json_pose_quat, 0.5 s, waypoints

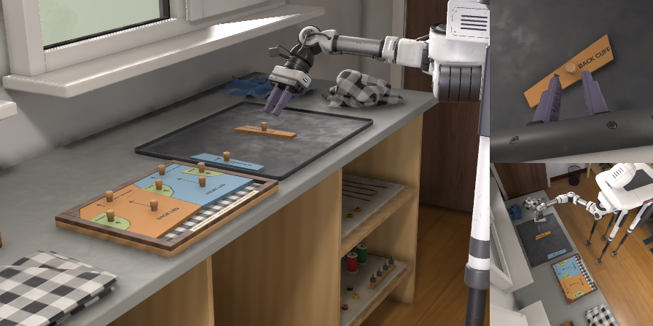R 808 -160 66, 20 61 -76, 95 -31 0, 28. Base. Camera -329 1658 670, 53 -78 -33, -83 -55 -3
{"arm": {"position": [0.808, -0.160, 0.066], "rotation": [0.202, -0.761, -0.550, -0.277], "gripper": 0.028}, "base": [0.000, 0.000, 0.000]}

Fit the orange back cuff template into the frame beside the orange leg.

{"arm": {"position": [0.817, -0.129, 0.034], "rotation": [0.203, -0.761, -0.551, -0.277]}}
